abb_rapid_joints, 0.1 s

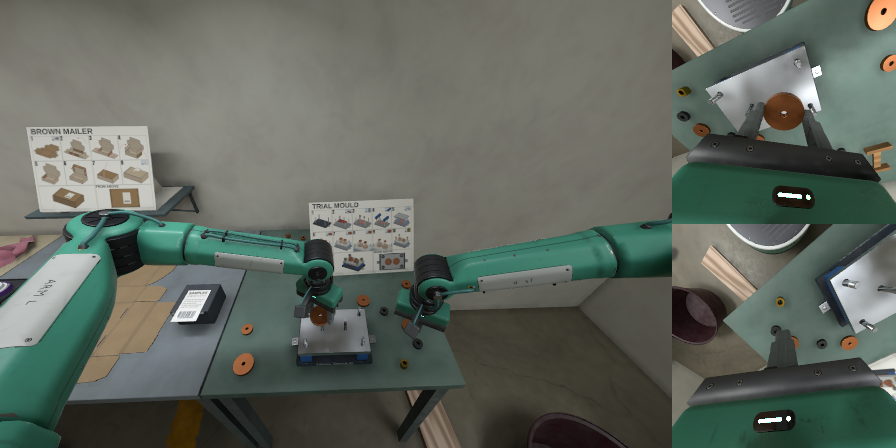R joints 102 46 -123 126 -98 66 -76, 442 -204 155, 0 -1 -100, 42 91 -1, 0. L joints 89 23 -105 108 84 -76 55, 496 37 153, 0 1 -100, 51 86 1, 56. Torso joints 711. Base. Camera 143 -3 717, 81 -1 -59, -1 -100 0
T_ROB_R: MoveAbsJ [102.4,46.0,-123.4,126.1,-98.0,65.8,-75.5], vmax, fine, tool0;
T_ROB_R: g_MoveTo 0.0;
T_ROB_L: MoveAbsJ [88.8,23.5,-105.2,108.2,83.6,-75.9,55.1], vmax, fine, tool0;
T_ROB_L: g_MoveTo 55.9;
Set_torso [710.8];
Set_base [0.0,0.0,0.0];

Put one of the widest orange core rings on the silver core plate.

T_ROB_L: MoveAbsJ [87.5,23.1,-105.8,107.8,82.2,-75.0,55.5], vmax, fine, tool0;
T_ROB_L: g_MoveTo 45.9;
Set_base [-0.1,0.1,0.0];
